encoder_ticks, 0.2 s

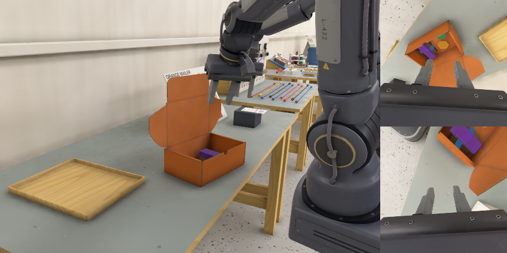R joints -21 37 -32 77 6 70 40, 538 -217 230, -1 13 -99, 73 68 8, 36. L joints 0 2 23 120 -24 43 -2, 403 120 282, 38 -20 -90, 58 81 6, 40. Torso joints 514. Base. Camera -94 817 462, 62 -73 -29, -75 -66 2
1805,2465,1687,2925,2115,2843,2502,36,2053,2073,2311,3409,1774,2534,2025,40,514,0,0,2048

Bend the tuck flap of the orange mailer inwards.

1957,2582,1740,2676,2262,3014,2531,36,2147,2093,2258,3322,1941,2521,1635,40,514,0,0,2048
